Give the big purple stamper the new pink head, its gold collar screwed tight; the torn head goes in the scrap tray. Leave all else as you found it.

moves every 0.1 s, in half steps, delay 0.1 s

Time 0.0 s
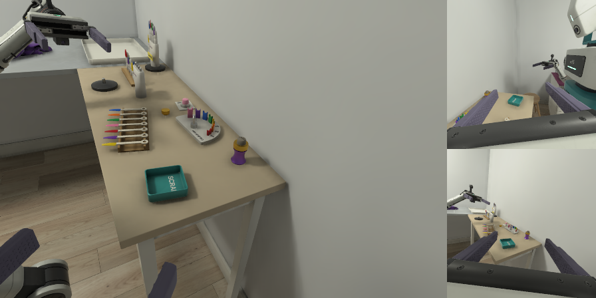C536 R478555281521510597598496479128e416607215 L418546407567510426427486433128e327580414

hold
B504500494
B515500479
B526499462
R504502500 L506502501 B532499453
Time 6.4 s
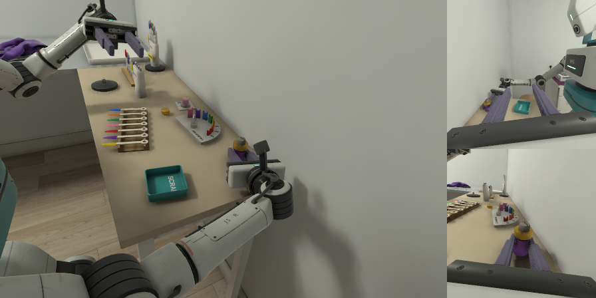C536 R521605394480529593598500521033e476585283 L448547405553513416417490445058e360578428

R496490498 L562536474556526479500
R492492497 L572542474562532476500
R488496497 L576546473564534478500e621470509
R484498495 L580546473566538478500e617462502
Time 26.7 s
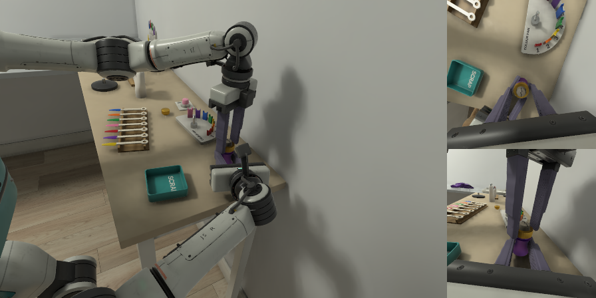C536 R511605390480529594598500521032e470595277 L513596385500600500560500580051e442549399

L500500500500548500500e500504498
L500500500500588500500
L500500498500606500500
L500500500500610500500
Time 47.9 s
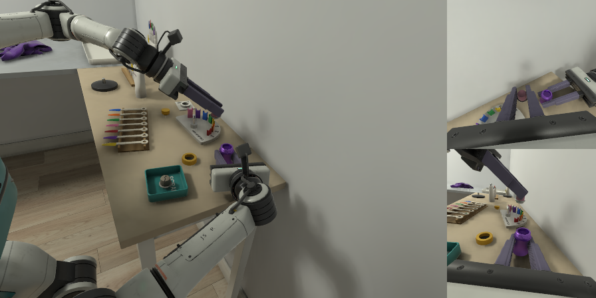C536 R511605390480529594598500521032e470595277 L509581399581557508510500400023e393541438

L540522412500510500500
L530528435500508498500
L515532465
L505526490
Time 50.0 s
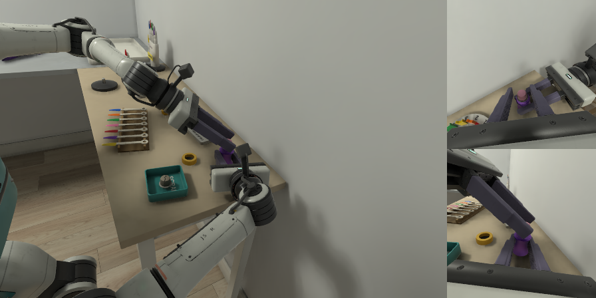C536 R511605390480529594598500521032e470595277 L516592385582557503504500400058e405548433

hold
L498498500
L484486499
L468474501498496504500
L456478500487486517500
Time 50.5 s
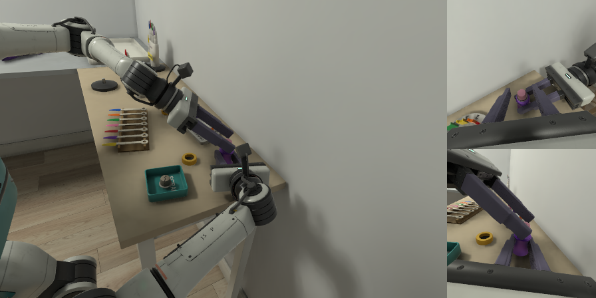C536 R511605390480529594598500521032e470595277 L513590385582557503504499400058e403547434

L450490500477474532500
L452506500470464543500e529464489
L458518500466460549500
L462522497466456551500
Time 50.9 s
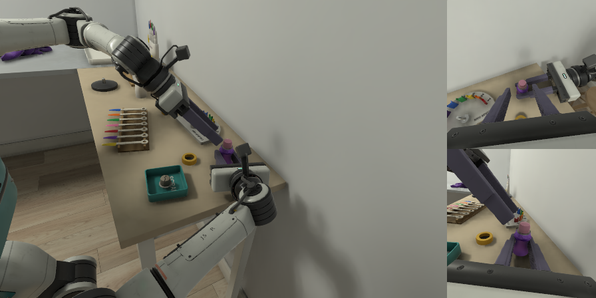C536 R511605390480529594598500521032e470595277 L503589385564577506527485405058e407540433

L462520497470454549500
L459518496476452548500
L460518498480450550500
L462520497484452548500
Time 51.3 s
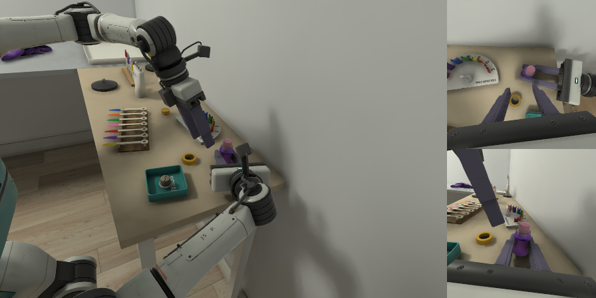C536 R511605390480529594598500521032e470595277 L495593385530595504564483425058e418538427

L466520497488458543500
L476524496493470531500
L486526497497482516500
L494518501499492506500
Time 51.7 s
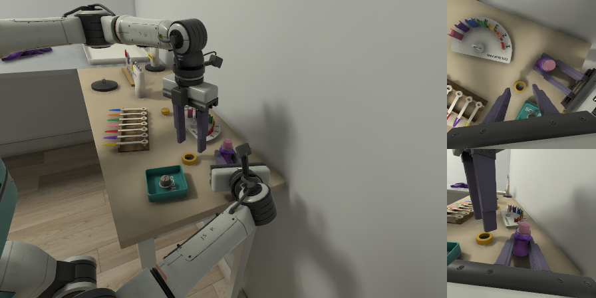C536 R511605390480529594598500521032e470595277 L488598384502600500585499447058e424540422

hold
hold
hold
L500512500
L500524500
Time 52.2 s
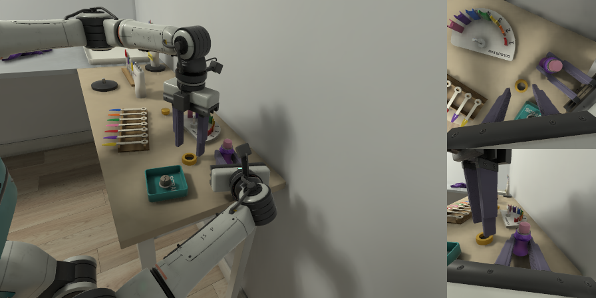C536 R511605390480529594598500521032e470595277 L488600384500600500586500449058e424540423

L500530500
L500528502
L500526500
L500522500
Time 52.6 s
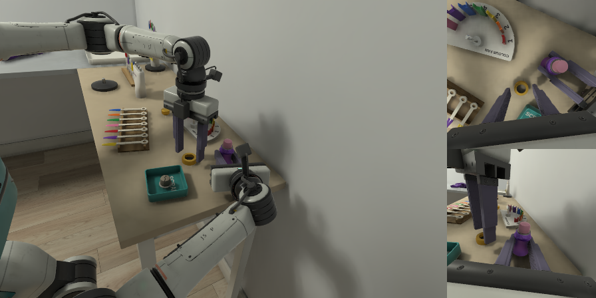C536 R511605390480529594598500521032e470595277 L488606384500600500586500449058e423543423

L500512500
hold
hold
L500500500500500500460
L500500500500500500460
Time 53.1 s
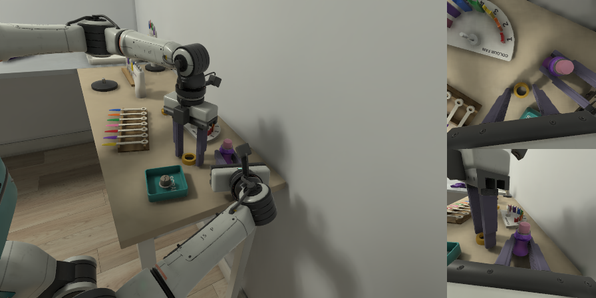C536 R511605390480529594598500521032e470595277 L488608384500600500586500449058e423544423

L500500500500500500460
L500500500500500500460
L500500500500500500490
L500500500500500500490
L500498500500500500490
L500482500500492500500
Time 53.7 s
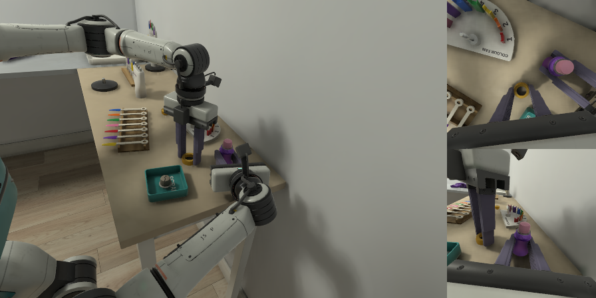C536 R511605390480529594598500521032e470595277 L488608384500600500586500449040e423544423

L502464500500482500500
L500450500500468500500
L500440500500454500500
L500436500500448500500
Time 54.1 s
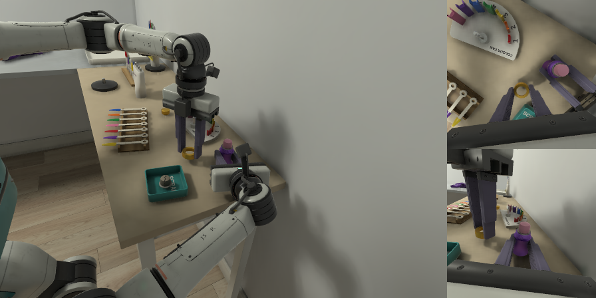C536 R511605390480529594598500521032e470595277 L488600384500600500594500465040e423540423

L504438500500446502500
L514448501500446502500
L524460500500446500500
L538472501500446500500
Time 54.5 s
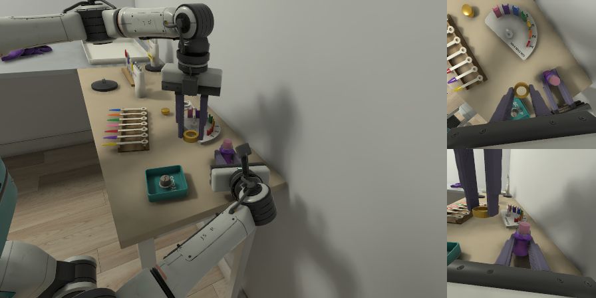C536 R511605390480529594598500521032e470595277 L490588384500600500600500506040e426534420

L550482502500446500500
L558494501502446500500
L562500502502446498500
L564500502502448498500
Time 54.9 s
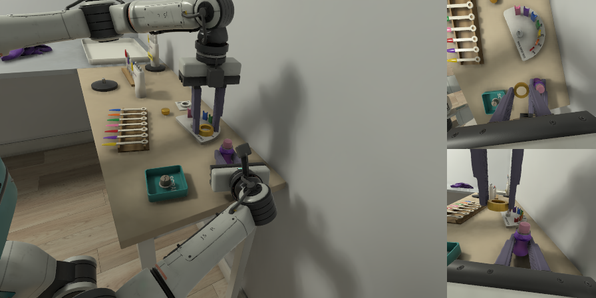C536 R511605390480529594598500521032e470595277 L501584384499600500589501546040e434532411

L560502503500452498500
L544516500500466498500
L524528502502480498500
L510532503
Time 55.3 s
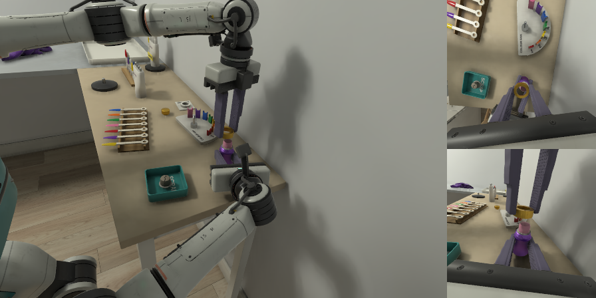C536 R511605390480529594598500521032e470595277 L512587385500600500571500571040e440532402

L504528500
L500518500
L500506500
hold
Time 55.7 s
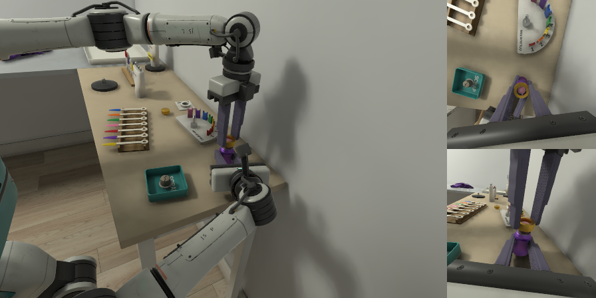C536 R511605390480529594598500521032e470595277 L513592385500600500569500572040e440534403

hold
L500506500500494500500
L498512500500490500500
L498514500500492500500
L500512500498496500500
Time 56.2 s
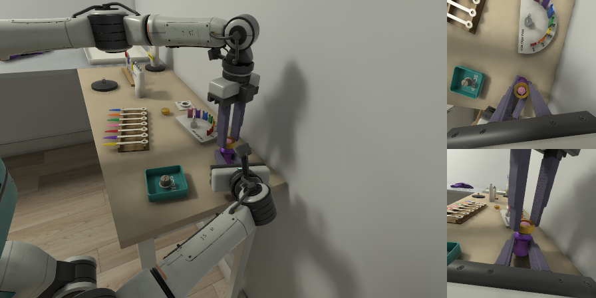C536 R511605390480529594598500521032e470595277 L513593385500600500566500575040e440535403

L500512500
L500510500
L500506500
hold
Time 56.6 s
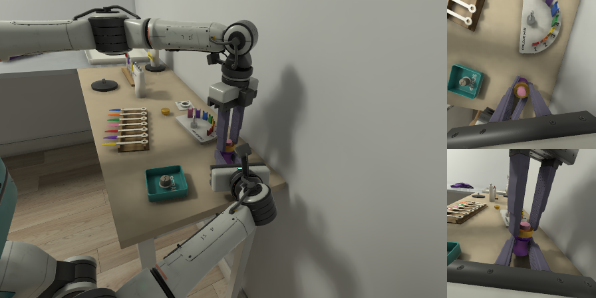C536 R511605390480529593598500521032e470595277 L513595385500600500565500576040e440536404

hold
L500502500500546500500
L500502500500592500500
L500502500500610500500
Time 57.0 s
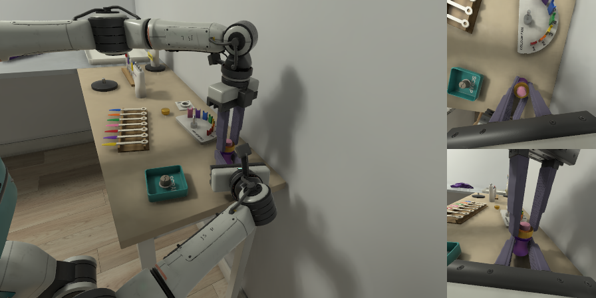C536 R511605390480529594598500521032e470595277 L513595385500600500581500558040e440536403

L500502500500610500500
L500502500500610500500
L500502500500612500500
L500502500500612500500
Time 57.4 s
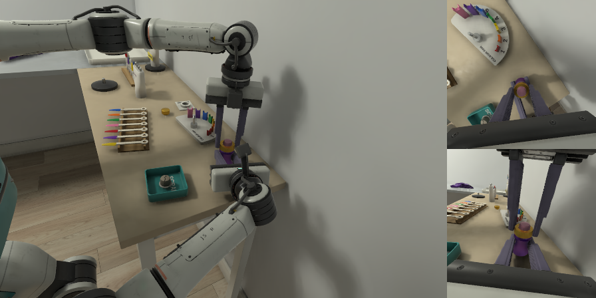C536 R511605390480529594598500521032e470595277 L513595385500600500598500479040e440536403

L500502500500612500500
L500502500500612500500
L500502500500610500500
L500502500500610500500
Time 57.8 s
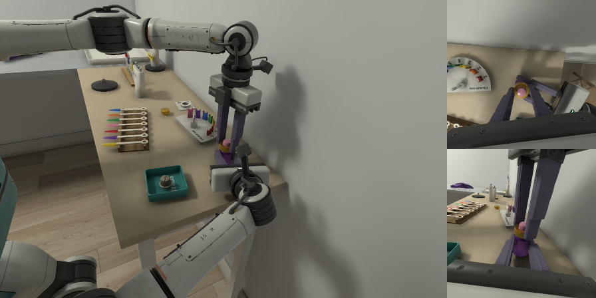C536 R511605390480529594598500521032e470595277 L513596385500600500550500413040e440535403

L500502500500612500500
L500502500500612500500
L500502500498610500500
L500502500498610500500
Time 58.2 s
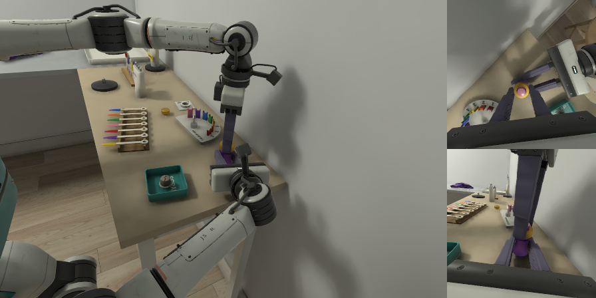C536 R511605390480529594598500521032e470595277 L513596385500600500469500405040e440535403

L500502500500612500500
L500502500500612500500
L500502500500610500500
L500502500498610500500
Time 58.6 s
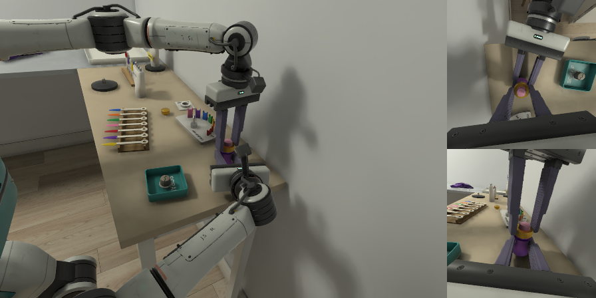C536 R511605390480529594598500521032e470595277 L513596385500600500409500459040e440535404

L500502500500612500500
L500502500500612500500
L500502500500612500500
L500502500500610500500
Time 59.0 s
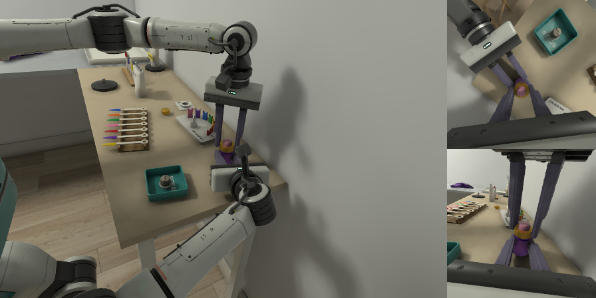C536 R511605390480529594598500521032e470595277 L513596385500600500409500541040e440535404

L500502500500610500500
L500502500500612500500
L500502500500604500500
L500502500500564500500
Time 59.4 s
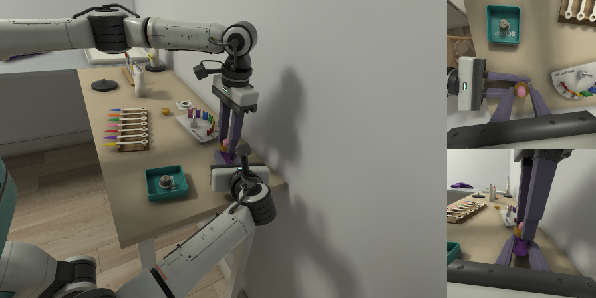C536 R511605390480529594598500521032e470595277 L513596385500600500469500595040e440535404

L500502500500524500500
hold
hold
L500502500500498500511
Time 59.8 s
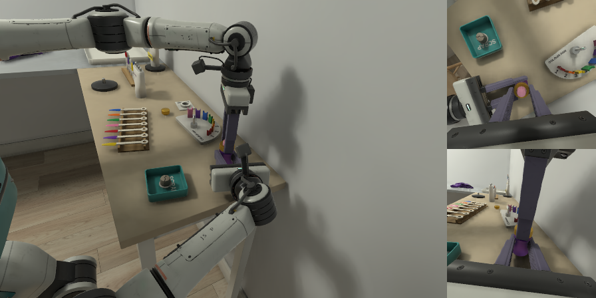C536 R511605390480529594598500521032e470595277 L513596385500600500488500599040e440535404

hold
hold
hold
L500500500500492500500
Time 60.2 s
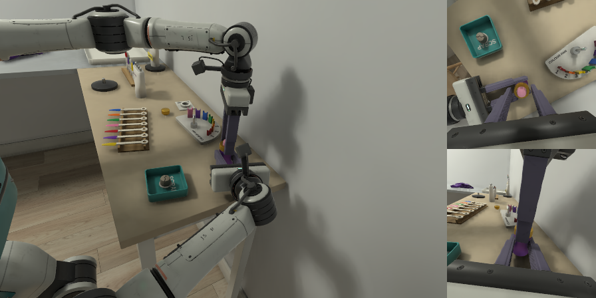C536 R511605390480529594598500521032e470595277 L513596385500600500487500599051e440535404

L500500500500454500500
L500500500500412500500
L500498500500394500500
L500498500500390500500
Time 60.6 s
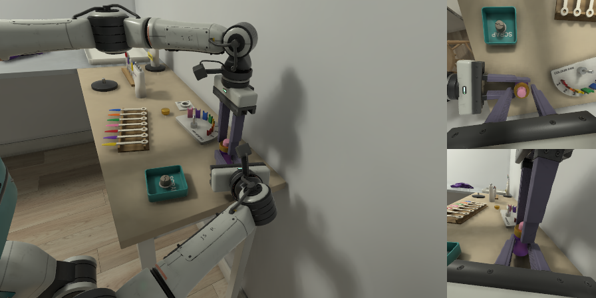C536 R511605390480529594598500521032e470595277 L513596385500600500438500578051e440535404

L500500500500390500500
L500500500500390500500
L500500500500390500500
L500500500500390500500
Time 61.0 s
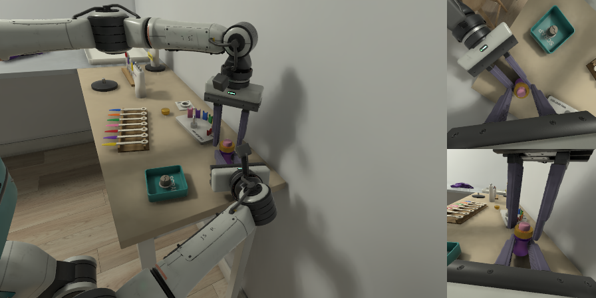C536 R511605390480529594598500521032e470595277 L513596385500600500400500507051e440535404

L500500500500390500500
L500500500500390500500
L500500500500390500500
L500500500500390500500
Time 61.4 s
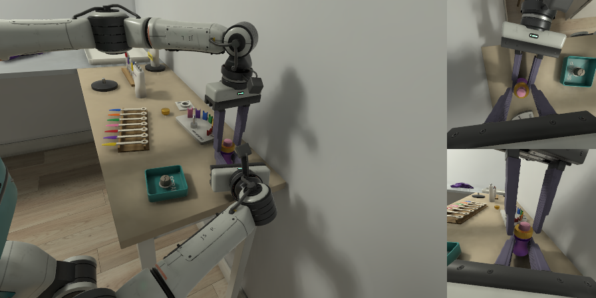C536 R511605390480529594598500521032e470595277 L513596385500600500428500431051e440535403

L500500500500390500500
L500500500500390500500
L500500500500390500500
L500500498500392500500
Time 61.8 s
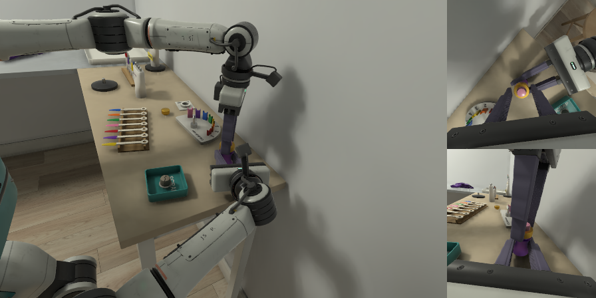C536 R511605390480529594598500521032e470595277 L513596385500600500502500400051e440535403

L500500500500392500500
L500500500500390500500
L500500500500390500500
L500502500502390500500
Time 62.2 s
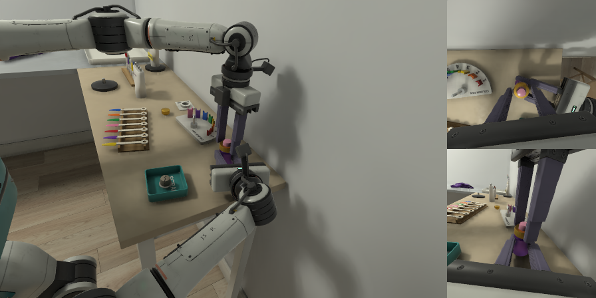C536 R511605390480529594598500521032e470595277 L513596385500600499575500434051e440536403

L500500500502390500500
L500500500500398500500
L500500500500436500500
L500500500500476500500
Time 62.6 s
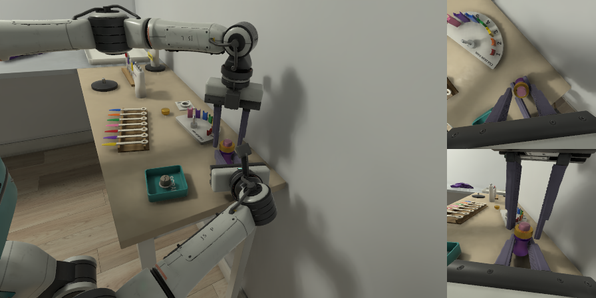C536 R511605390480529594598500521032e470595277 L513596385500600500600500496051e440536403

L500500500
hold
L500500500500502500460
L500500500500500500460
L500500500500500500460
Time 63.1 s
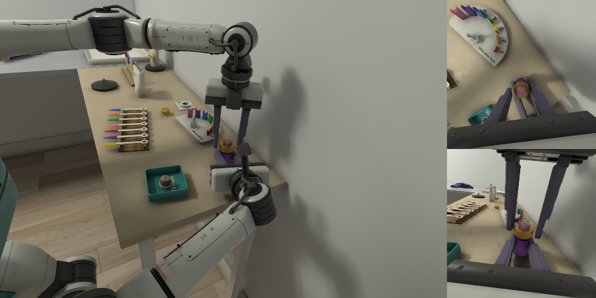C536 R511605390480529594598500521032e470595277 L513596385500600500600500498051e440536403

L500500500500500500460
L500500500500500500490
L500500500500500500490
L500500500500508500490
L500500500500546500500
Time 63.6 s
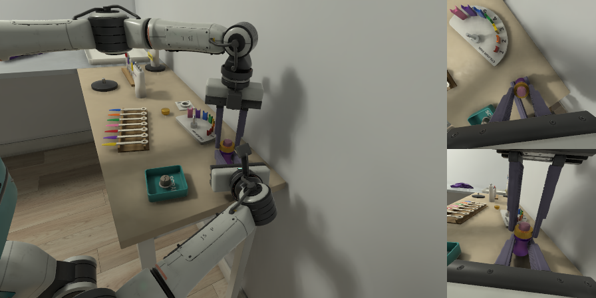C536 R511605390480529594598500521032e470595277 L513596385500600500600500496040e440536403

L500500500500588500500
L500500500500608500500
L500500500500610500500
L500500500500610500500
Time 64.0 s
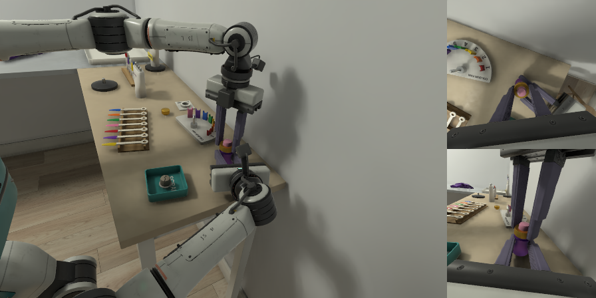C536 R512605390480529594598500521032e470595277 L513596385500600500571500430040e440535403

L500500500500612500500
L500500500500612500500
L500500500500610500500
L500500500500610500500
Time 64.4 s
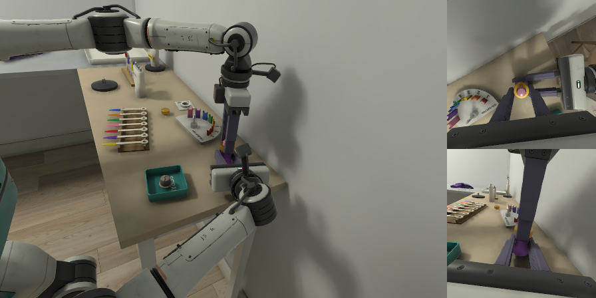C536 R512605390480529594598500521032e470595277 L513596385500600500496500400040e440535404

L500500500500610500500
L500500500500612500500
L500500500500612500500
L500500500500610500500
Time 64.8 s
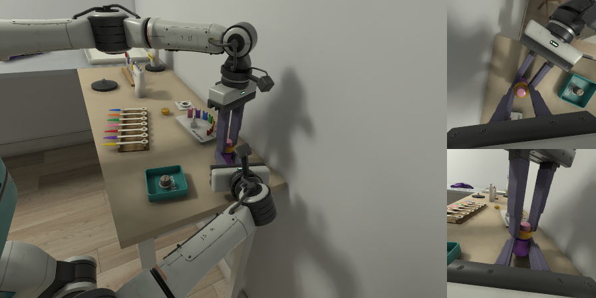C536 R511605390480529594598500521032e470595277 L513596385500600500423500436040e440535404

L500500498500610500500
L500500498500612500500
L500500498500612500500
L500500500500610500500
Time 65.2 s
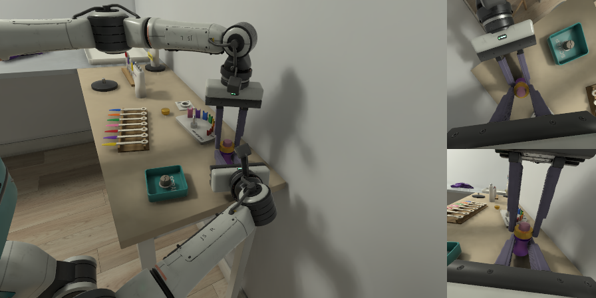C536 R511605390480529594598500521032e470595277 L513596385500600500401500515040e440535404

L500500500500610500500
L500500500500610500500
L500500500500610500500
L500500500500612500500
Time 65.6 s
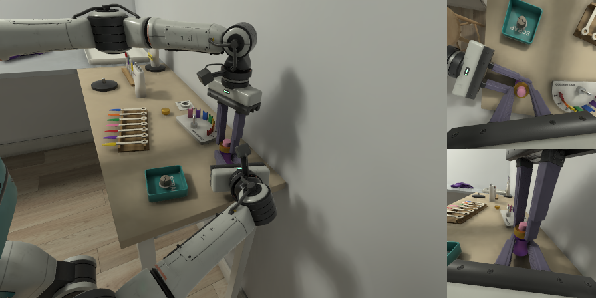C536 R511605390480529594598500521032e470595277 L513596385501600500444500583040e440535404

L500500500500604500500
L500500500500564500500
L500500500500522500500
hold
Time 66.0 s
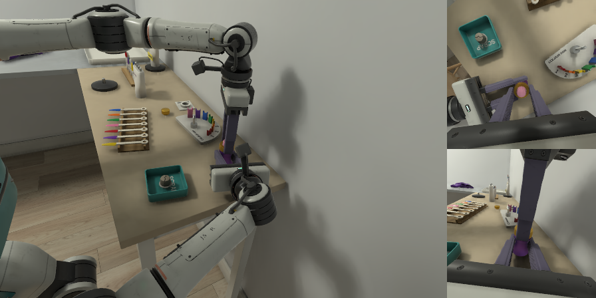C536 R511605390480529593598500521032e470595277 L513596385500600500490500600040e440535404

hold
L500500500500500500511
hold
hold
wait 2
